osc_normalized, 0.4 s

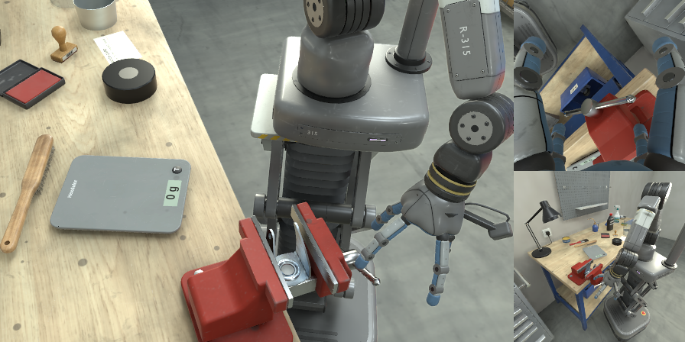R 390 116 994, 24 -23 -94, 40 -86 31, 126, tips 0 -73 123, 73 0 123, 0 73 123, -73 0 123. Camera 847 -53 1631, -68 -7 -73, -12 99 2

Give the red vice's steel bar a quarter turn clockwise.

[0.002, -0.002, -0.138, -0.026, 0.006, -0.011, -1.00, 0.000, 0.000, 0.000, 0.000, 0.000, 0.000, 0.000, 0.000, 0.000, 0.000, 0.000, 0.000]
